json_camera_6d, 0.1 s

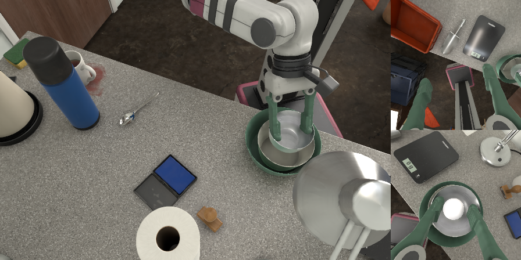R 191 -3 601, 14 86 49, -97 22 -10, 48. L 484 -5 423, 1 47 88, -97 22 -10, 100. Camera 649, -1 -47 -88
{"right": {"position": [0.191, -0.003, 0.601], "rotation": [0.194, 0.459, -0.867, -0.970, 0.219, -0.102], "gripper": 0.048}, "left": {"position": [0.484, -0.005, 0.423], "rotation": [0.242, 0.854, -0.460, -0.970, 0.220, -0.103], "gripper": 0.100}}

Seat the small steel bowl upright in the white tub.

{"right": {"position": [0.191, 0.013, 0.633], "rotation": [0.193, 0.460, -0.867, -0.971, 0.218, -0.101], "gripper": 0.051}, "left": {"position": [0.483, -0.005, 0.423], "rotation": [0.242, 0.854, -0.460, -0.970, 0.220, -0.103], "gripper": 0.100}}
